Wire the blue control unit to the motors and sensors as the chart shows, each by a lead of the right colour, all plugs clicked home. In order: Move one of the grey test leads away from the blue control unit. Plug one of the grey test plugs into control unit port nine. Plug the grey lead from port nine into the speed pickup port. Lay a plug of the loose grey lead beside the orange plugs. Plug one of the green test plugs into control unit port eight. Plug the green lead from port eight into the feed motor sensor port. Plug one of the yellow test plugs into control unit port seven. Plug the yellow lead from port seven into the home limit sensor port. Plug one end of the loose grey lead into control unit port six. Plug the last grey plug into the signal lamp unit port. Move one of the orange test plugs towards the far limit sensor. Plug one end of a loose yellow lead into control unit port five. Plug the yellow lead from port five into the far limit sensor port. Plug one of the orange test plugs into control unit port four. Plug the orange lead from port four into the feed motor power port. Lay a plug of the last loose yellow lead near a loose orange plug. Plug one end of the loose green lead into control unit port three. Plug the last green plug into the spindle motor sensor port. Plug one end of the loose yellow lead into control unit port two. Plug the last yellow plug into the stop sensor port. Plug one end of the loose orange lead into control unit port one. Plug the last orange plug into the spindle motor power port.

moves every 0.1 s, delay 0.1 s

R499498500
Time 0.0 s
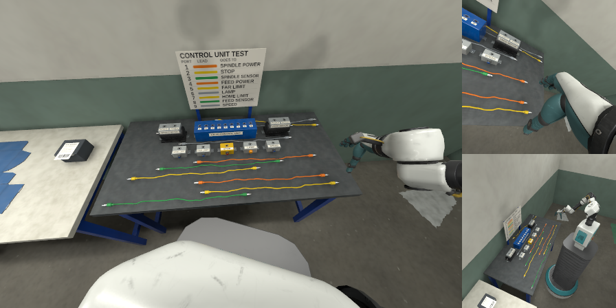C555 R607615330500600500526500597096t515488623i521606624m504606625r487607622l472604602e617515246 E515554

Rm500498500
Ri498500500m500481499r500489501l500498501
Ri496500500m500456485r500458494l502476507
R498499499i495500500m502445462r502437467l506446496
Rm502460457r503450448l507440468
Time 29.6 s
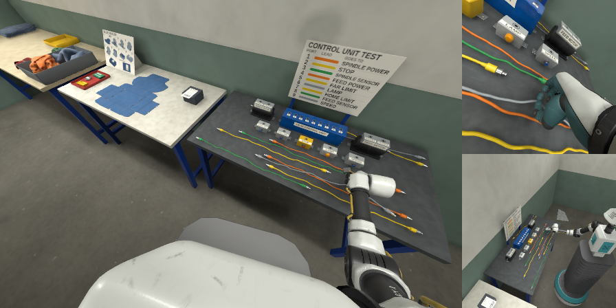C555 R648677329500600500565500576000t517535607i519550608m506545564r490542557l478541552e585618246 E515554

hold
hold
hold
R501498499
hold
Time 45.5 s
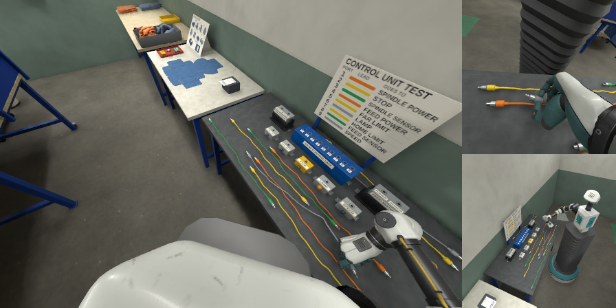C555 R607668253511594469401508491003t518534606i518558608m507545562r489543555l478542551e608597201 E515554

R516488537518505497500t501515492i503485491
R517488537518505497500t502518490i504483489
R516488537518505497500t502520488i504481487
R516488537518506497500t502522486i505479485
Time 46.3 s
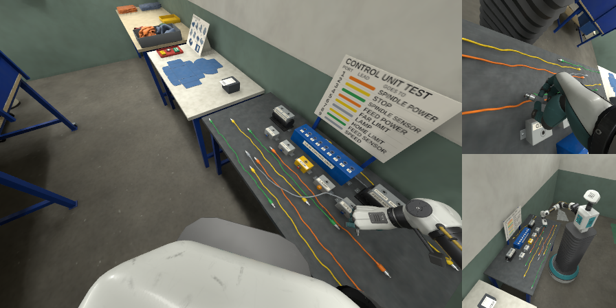C555 R621659283518597515402516512003t518534606i519558608m507545562r489543555l478542551e617583204 E515554

R515490537519505497500
R515490537519506497500
R515490537518506497500
R515490537518505496500
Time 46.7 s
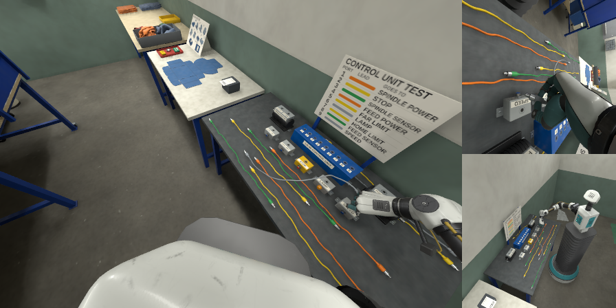C555 R628655299524589538404516524003t518534606i518558608m507545562r489543555l478542551e617585206 E515554

R515490537518505496500
R515490538519505497500t503522486i505478485
R515490538519505497500t503524484i505477483
R515490537518506496500
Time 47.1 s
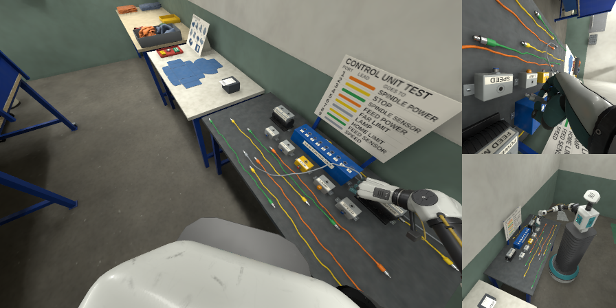C555 R637650318533573560407512536003t518534606i518558608m507545562r489543555l478542551e612595212 E515554

R515490538518506496500
R514490538519506496500
R514491537518505497500
R513493535517505497500
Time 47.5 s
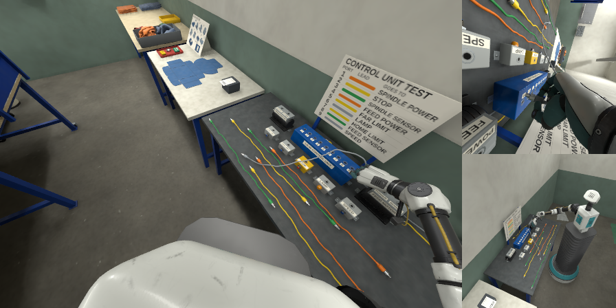C555 R643646332541556572411507545003t518534606i518558608m507545562r489543555l478542551e608602219 E515554

R510498528514504497500t502522486i505478484
R506505519509503498500t502523485i505477483
R503510509505501499500
R500511502t502519489i504481488r500501499l500501499
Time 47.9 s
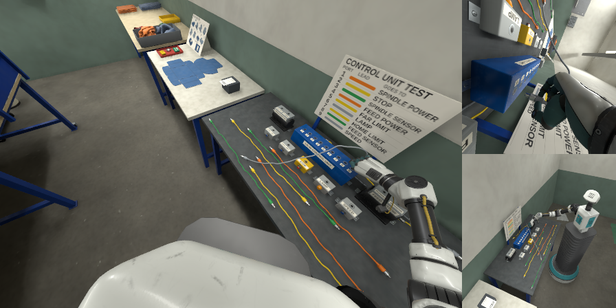C555 R649646345547539579414500551003t518534606i518558608m507545562r489543555l478542551e604607231 E515554

R499507499t501514492i503485491m500500499
R498501499t501511494i502488493
hold
Rt501512494m500500501r500500501l501499501
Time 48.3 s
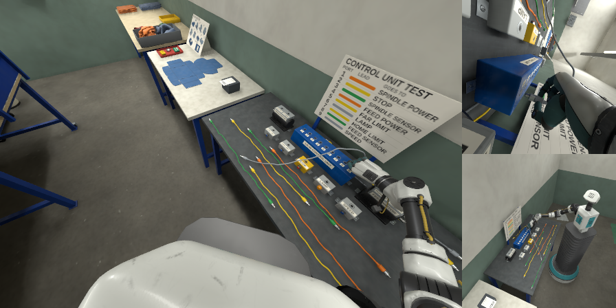C555 R649649345547538580414500551003t518534607i518558608m507545561r490544555l478543550e603608232 E515554

hold
hold
hold
hold
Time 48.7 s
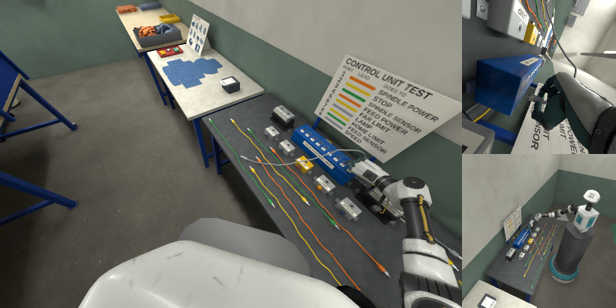C555 R649649345547538580414500551003t518533607i518558608m507546562r490543556l478542551e603608232 E515554

R498497499
hold
hold
R498498499
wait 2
R499501500501500501500
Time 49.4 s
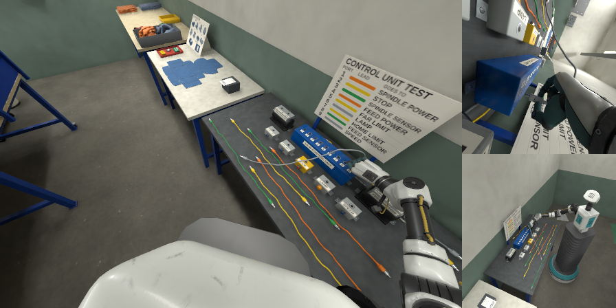C555 R649649345547538580414500551003t518533607i518558608m507546562r490543556l478542551e603608232 E515554

R499504500502500502500
R498505500503500501500
R498504500
R498503500
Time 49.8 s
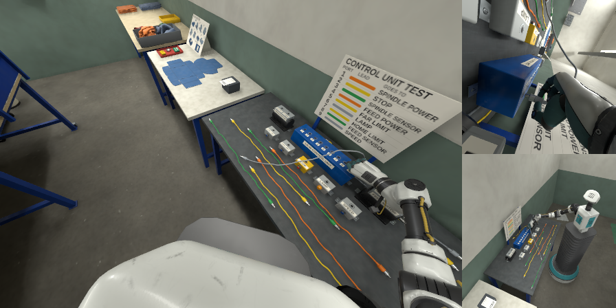C555 R649652345547536581414497551003t518533607i518558608m507546562r490543556l478542551e603608233 E515554

R498502500
R499503500
R499503499
Rt502513493i503486492
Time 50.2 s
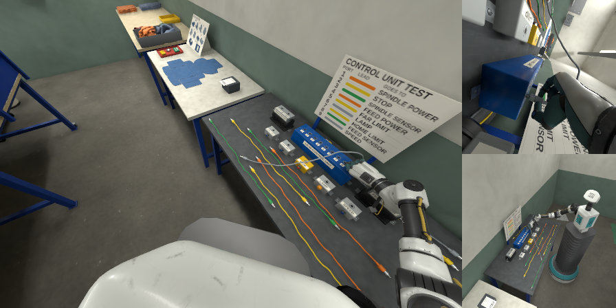C555 R649653346546536581414497551003t518534606i518558608m507546562r490543556l478542551e603608234 E515554

Rt502516491i503484490
R500500499500500501500t503518489i504482488
Rt503521488i504480486
R499500500t503523486i505478484
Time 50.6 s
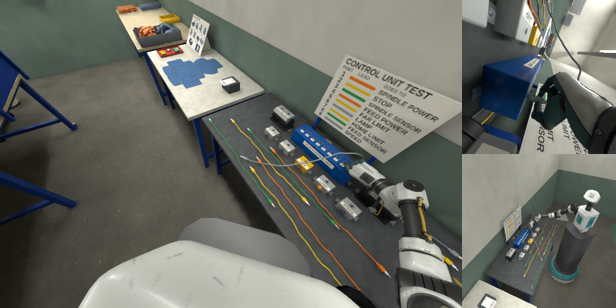C555 R649653345546536581414496551003t518534606i519558608m507546562r490543556l478542551e603608234 E515554

Rt503525484i505477482
hold
hold
hold
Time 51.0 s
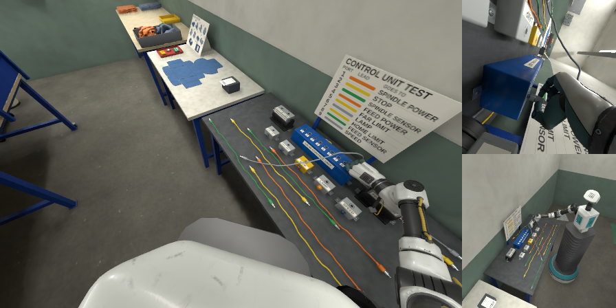C555 R649653346546536581414496551003t518534606i518558608m507546562r490543556l478542551e603608235 E515554

R499500499
R499502498501500501500
R499504498
R499507499501500502500
R499510499501500503500
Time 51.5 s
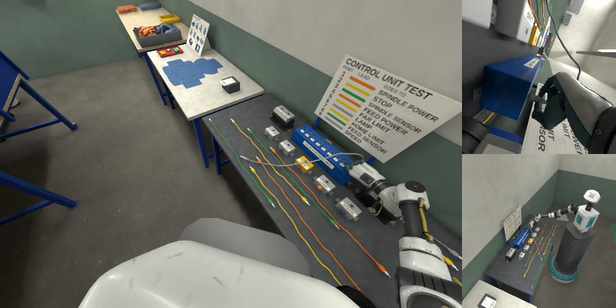C555 R649654345546535582414495551003t518534606i518558608m507546562r490543556l478542551e603608235 E515554

R499512498501500503500
R499514498501500503500
R499515498
hold
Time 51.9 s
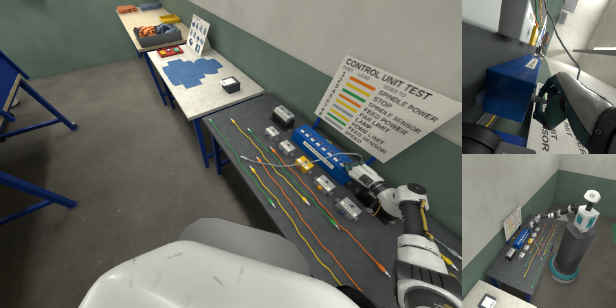C555 R650656346544534583414490550003t515535606i518558608m507546562r490543556l478542551e603607239 E515554

hold
R499510498
R499506498498501499500
R499502498497500498500
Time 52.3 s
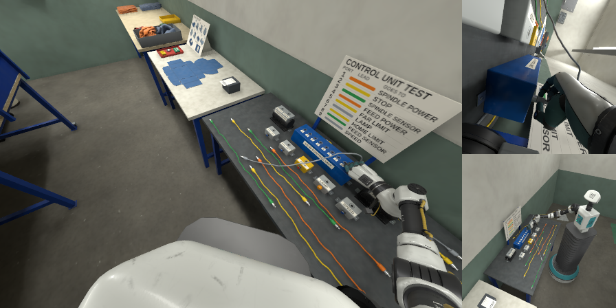C555 R650656346544535583414490550002t514535606i518558608m507546562r490543556l478542551e603607240 E515554

R499499499497500497500
R498497499498500497500
R498496499499500497500
hold
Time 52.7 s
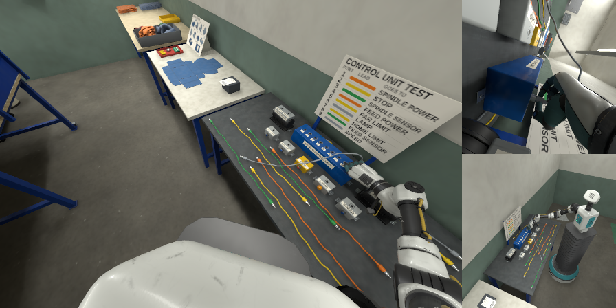C555 R649655345545536582414494551003t516534606i518558608m507546562r490543556l478542551e602608236 E515554

Rt504522485i505478484
Rt504523484i505477483
Rt504524483
Rt503519489i504481488
Rt501507497i501493497
R498497498t500499500i500501500
R496495494t500497500i500503500
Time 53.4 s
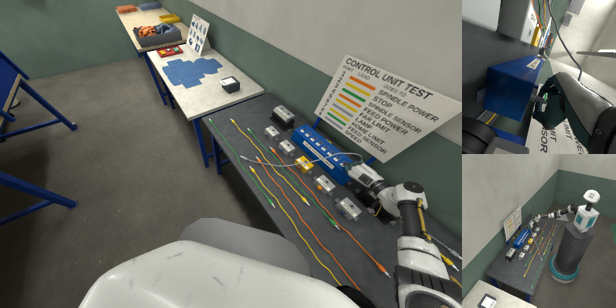C555 R648655345546535582414495550003t516534607i518558609m507546562r490543556l478542551e602608235 E515554

R494492489t500500499i500500499
R490488483t500498499i500501499
R488486480t500489500i499511499m500499504r500498504l500499503
R487486480500500501500t498482506i497522505m500499506r500499503
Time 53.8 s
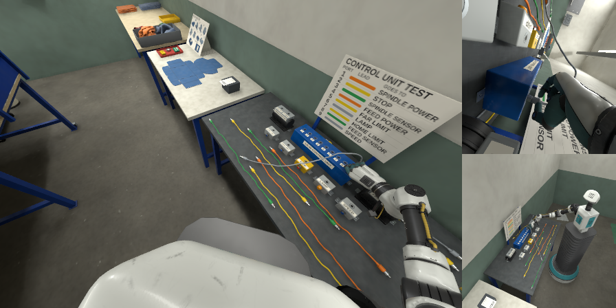C555 R646652340546536581414496551007t516531606i518561608m507545562r490543556l478542551e604607224 E515554

R487487482499500502500t498480512i497524512m500500506r500498507l501498506
R486490487498500505500t497486511m500500506r500499504l500499503
R486494493496501509500m500499505r500500504l500500503
R486498499494501513500t499496502m500499504r500500502l500500502
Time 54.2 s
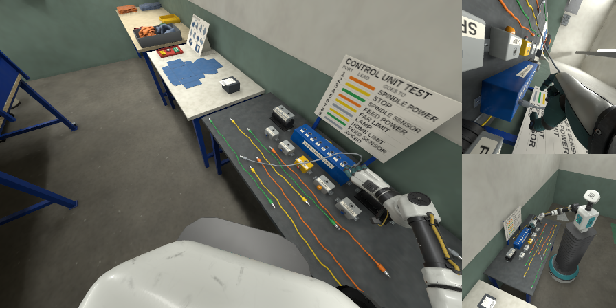C555 R641648334545538581414493551040t514511617i515586619m507545569r490541562l478540556e607603216 E515554

R486500503492502515500m500499503r500500502
R486501506492502516500t502499500r500500502
R486502506492503516500r500500502l501500501
R486502505491504516500t501500500r500499501
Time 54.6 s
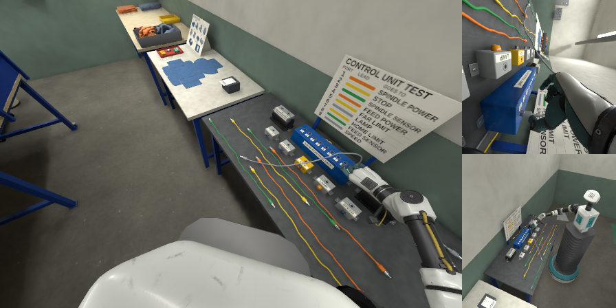C555 R635649334537555575418481554043t514507619i515587620m507543574r490541565l478540558e606605216 E515554

R486501505490505516500r500499501
R486501505490505516500l500499501
R486501505491506515500
R487502505491507514500
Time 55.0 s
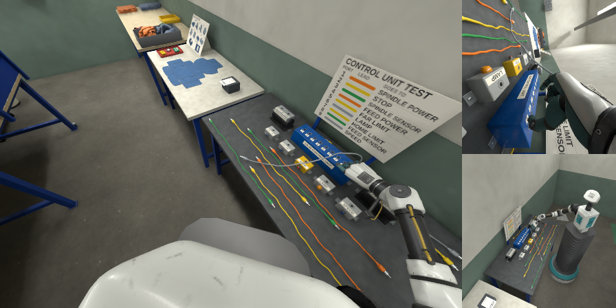C555 R629651336525574563430469564043t515507619i515587620m507543574r490540566l478539559e602609221 E515554

R487502505490507514500
R487502505490508514500
R486502505490509514500
R486502505491509513500
